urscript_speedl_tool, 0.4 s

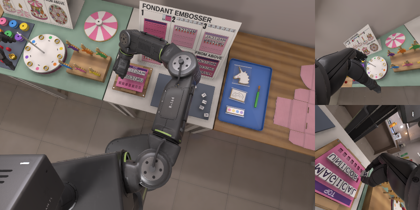R -179 834 322, -24 97 7, -31 -1 -95, 7, tips 13 25 104, 13 53 105, 5 38 52, -8 35 47, -18 35 43. L -500 559 291, 0 100 0, 17 0 -99, 81, tips 13 10 103, 18 -89 104, 3 -90 105, -11 -90 102, -24 -88 86. Base. Camera 909, -1 98 20, 100 1 0

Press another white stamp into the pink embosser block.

speedl(in_tool([-0.010, -0.003, 0.039, -0.02, 0.00, -0.05]), a=5) # right
rq_move(255) # right
set_thumb([0.000, 0.000, 0.000]) # right
set_index([0.000, 0.000, 0.000]) # right
set_middle([0.000, 0.000, 0.000]) # right
set_ring([0.000, 0.000, 0.000]) # right
set_little([0.000, 0.000, 0.000]) # right
speedl(in_tool([0.000, 0.001, 0.000, 0.00, 0.00, 0.00]), a=5) # left
rq_move(0) # left
set_thumb([0.000, 0.000, 0.000]) # left
set_index([0.000, 0.000, 0.000]) # left
set_middle([0.000, 0.000, 0.000]) # left
set_ring([0.000, 0.000, 0.000]) # left
set_little([0.000, 0.000, 0.000]) # left
set_base([0.000, 0.000, 0.000])
